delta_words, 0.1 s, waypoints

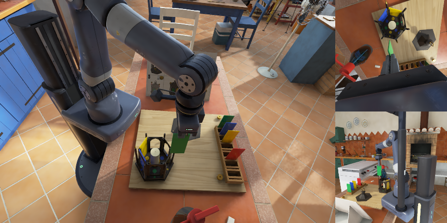R 78 421 279, 1 100 1, -3 -1 100, 2. Base. Camera 748, 6 75 66, 100 -8 0

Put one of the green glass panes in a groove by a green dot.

R left 45 up 11 near 17 cw 3 tipleft 1 close 2 B500500500
